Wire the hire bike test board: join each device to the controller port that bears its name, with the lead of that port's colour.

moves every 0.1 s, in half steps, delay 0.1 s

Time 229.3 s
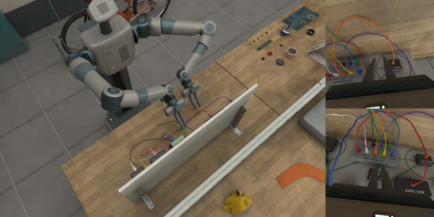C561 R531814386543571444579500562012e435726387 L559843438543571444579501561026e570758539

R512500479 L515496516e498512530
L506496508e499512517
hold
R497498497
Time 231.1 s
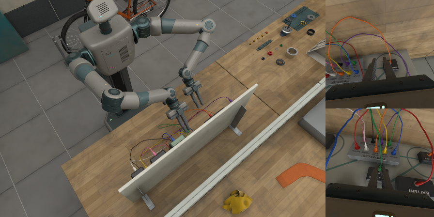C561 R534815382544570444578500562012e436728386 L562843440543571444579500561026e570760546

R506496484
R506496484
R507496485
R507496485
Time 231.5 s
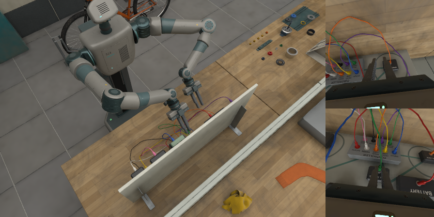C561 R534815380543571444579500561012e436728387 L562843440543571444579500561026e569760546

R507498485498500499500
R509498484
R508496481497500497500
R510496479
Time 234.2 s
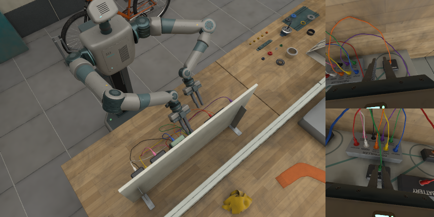C561 R537815377544570444579500562012e436729386 L562843440543571444579500561026e569760546

R496498502500500500518 L497498500500500500504
hold
hold
hold
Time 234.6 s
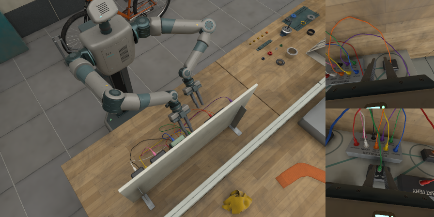C561 R537815377544570444579501562030e436729386 L562843440543571444579500561030e569760546

hold
R489486509 L499492504
R476470525 L504486511
R460452547 L508476522
R443440570 L511468533
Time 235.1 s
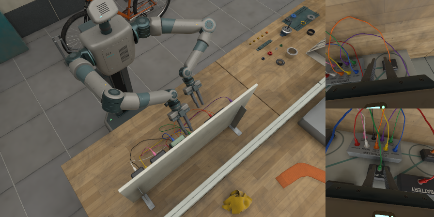C561 R535813379544570444579501562030e436728386 L562842441543571444579500561030e569759547

R429436584 L513462540
R418440593 L515458544
R403450580502502501500 L518458544500500497500
R388458557 L518458544
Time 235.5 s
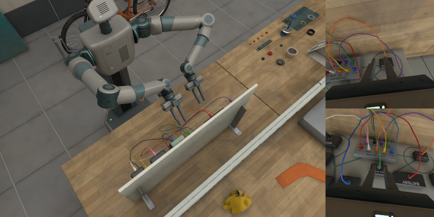C561 R525803392544570444578500562030e432719387 L565837447543571444579500561030e569756555

R374470525 L518458544
R367478493e416464460 L516456543
R366486470e401470453 L515456544
R364490456 L515456544
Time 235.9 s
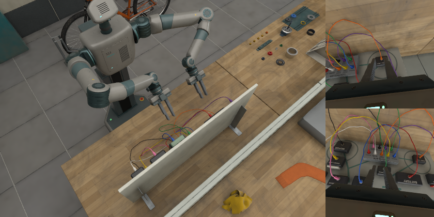C561 R506798396544570444579500562030e423712383 L568830454543571444579500561030e567754565

R371492454 L516460543
R386494458 L515464539
R408494466 L511470530
R430496475 L509478523
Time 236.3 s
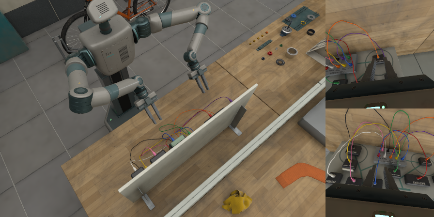C561 R487797389544570444579500562030e406709376 L571824461543571444579500561030e564752576

R453496484 L506484515
R472498490
hold
L499496502
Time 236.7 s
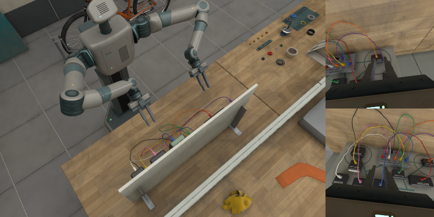C561 R480797386543571444579500562030e396709372 L572822463543571444579500561030e562752580

hold
hold
hold
hold
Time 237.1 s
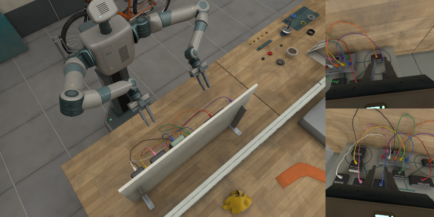C561 R479797386543571444579500561030e396709372 L572822463544571444579500561030e562752581

hold
hold
hold
hold
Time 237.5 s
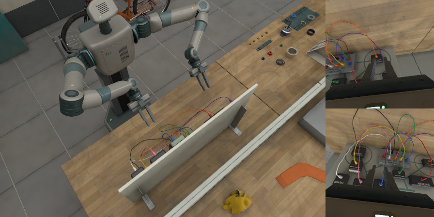C561 R479797386543571444579500561030e396709372 L572822463544571444579500561030e562752581

done
